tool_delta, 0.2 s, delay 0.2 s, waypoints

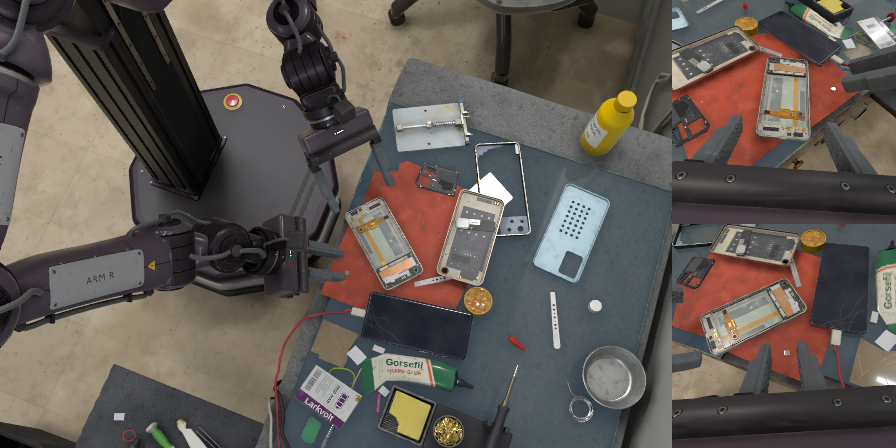R -41 1037 281, 72 70 5, 6 0 -100, 26. L -1 1037 402, 36 60 -71, -89 0 -45, 86. Camera 1083, -4 95 32, 100 4 0

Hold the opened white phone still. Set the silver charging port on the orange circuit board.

R497502517500501500496 L496501525500500500497
